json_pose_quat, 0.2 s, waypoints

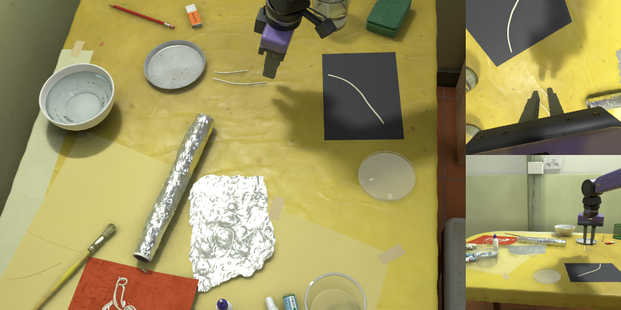R 357 689 806, 3 19 -98, -99 17 0, 20. Camera -418 543 1789, 49 17 -85, 15 -98 -10
{"arm": {"position": [0.357, 0.689, 0.806], "rotation": [0.072, -0.641, 0.761, 0.064], "gripper": 0.020}}

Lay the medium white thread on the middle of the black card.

{"arm": {"position": [0.358, 0.742, 0.786], "rotation": [0.070, -0.702, 0.705, 0.072]}}
